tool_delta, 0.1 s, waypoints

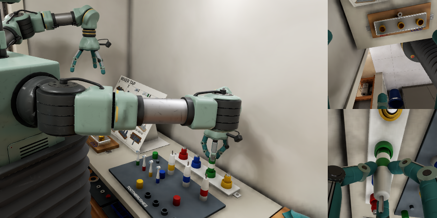R 224 497 872, 1 100 2, -96 1 -28, 18, tips 0 -17 144, 15 9 144, -14 9 144. L -334 255 1211, 0 100 0, 85 0 -52, 142, tips 0 82 147, 71 -41 147, -71 -41 147. Base. Camera 593, 2 34 94, 100 -7 0

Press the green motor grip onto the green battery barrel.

R502499495499500500513t500533477i461477464m539477463 L503502501500500500500 B500500500
